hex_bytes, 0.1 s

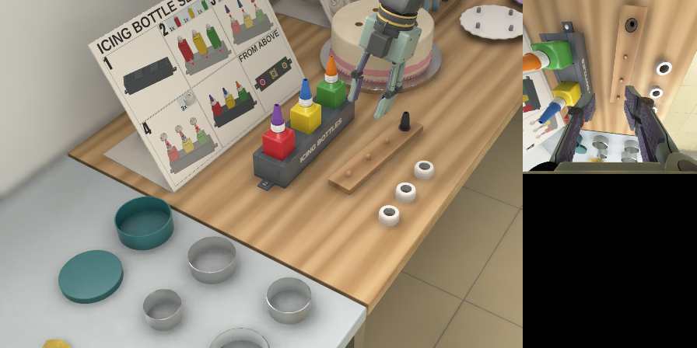R 153 736 1016, -25 96 -10, 79 14 -60, 48. Base. Camera 869, -4 66 75, 100 5 0

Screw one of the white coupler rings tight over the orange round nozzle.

80E90884B79986E6B7999800800800
